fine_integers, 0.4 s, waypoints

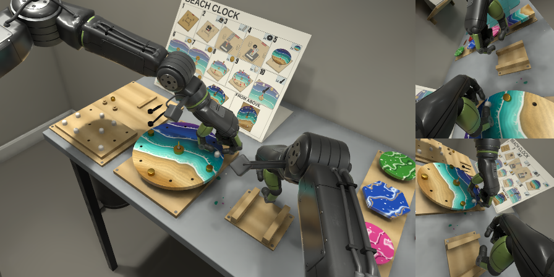R 555 -125 77, 0 0 -100, 52 85 0, 9, tips 18 29 106, 18 64 108, 6 43 74, -10 40 66, -21 39 59. L 563 28 46, 0 0 -100, -68 74 1, 8, tips 18 -30 106, 18 -63 108, 6 -43 72, -10 -40 62, -21 -39 57. Base. Camera 204 -349 571, 48 56 -68, 79 -61 6
55513,-12545,7718,-8464,-30253,-43,948,1763,2947,10583,1804,6442,10752,639,4348,7426,-1024,4003,6570,-2131,3943,5924,56329,2817,4565,11415,-29253,-80,790,1808,-3039,10612,1803,-6332,10780,624,-4325,7184,-985,-4039,6231,-2106,-3946,5691,0,0,0

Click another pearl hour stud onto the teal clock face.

55507,-12524,7730,-8335,-30284,-25,856,1754,2993,10536,1801,6440,10745,638,4363,7409,-1034,4022,6534,-2163,3942,5858,52304,6790,7580,11638,-29204,-81,841,1809,-3033,10662,1769,-6268,10775,623,-4327,7347,-984,-4041,6482,-2113,-3953,5882,-37,45,2
